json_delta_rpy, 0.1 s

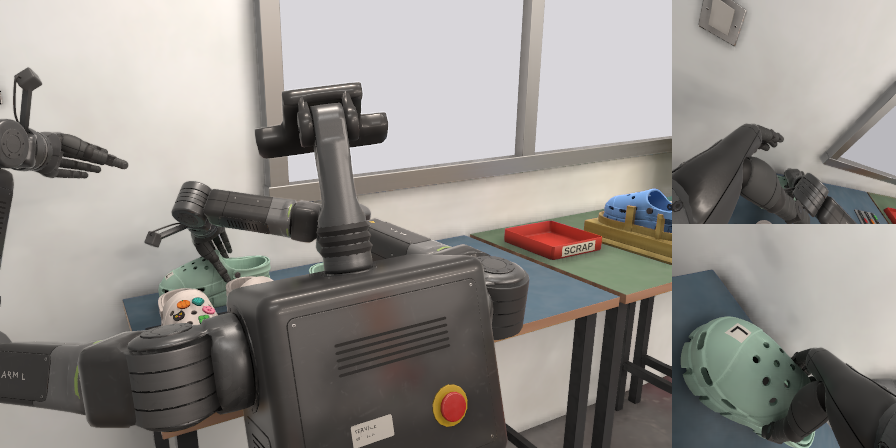R 702 24 67, 0 -40 -91, 100 -1 0, 80, tips 16 1 124, 21 95 125, 5 97 125, -13 98 122, -28 93 108. L 565 232 359, 21 -90 -38, -98 -21 -3, 96, tips 15 12 123, 21 -106 124, 4 -106 125, -13 -107 122, -28 -104 102. Base. Camera -500 294 509, 87 -41 -27, -43 -90 -3

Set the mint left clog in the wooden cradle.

{"right": {"position": {"x": -0.2, "y": -0.9, "z": 11.3}, "rotation": {"roll": 0.0, "pitch": 0.1, "yaw": 0.2}, "grip": 0.68}}
